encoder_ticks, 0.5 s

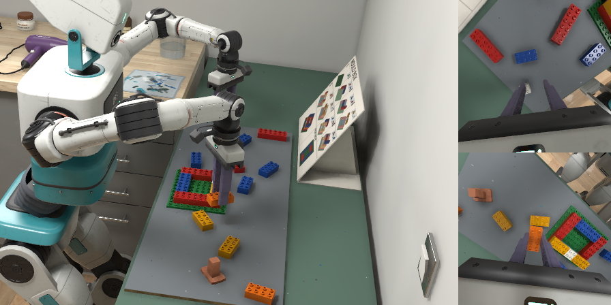R joints 125 28 -119 99 -61 76 30, 453 -126 96, 0 0 -100, -50 87 -1, 30. L joints 114 69 -105 109 -79 95 6, 413 350 79, 0 0 -100, -54 -84 0, 48. Torso joints 287. Base. Camera 517 -1508 1024, -3 87 -50, 99 9 9
3471,2362,696,3169,1357,2918,2387,30,3346,2835,857,3286,1147,3126,2119,48,287,0,0,2048

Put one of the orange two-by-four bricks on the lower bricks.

3515,2285,695,3242,1406,2854,2737,20,3352,2900,819,3268,1109,3113,2137,48,287,0,0,2048
